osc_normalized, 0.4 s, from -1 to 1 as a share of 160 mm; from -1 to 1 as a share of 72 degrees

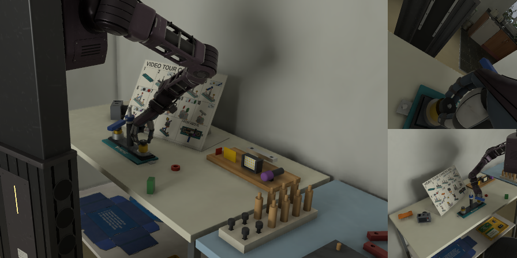R 334 -9 67, 0 0 -100, -83 56 0, 24, tips 13 20 105, 20 58 106, 5 56 106, -8 34 55, -18 33 50. Base. Camera -731 -972 636, 77 54 -34, 58 -81 3

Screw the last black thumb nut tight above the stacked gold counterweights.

[-0.005, -0.002, 0.002, -0.004, 0.002, -0.311, 0.81, 0.005, 0.046, -0.016, -0.004, -0.020, 0.000, 0.000, -0.016, -0.009, 0.000, 0.000, -0.007, -0.001, 0.000, -0.007, 0.000, 0.000, 0.000]
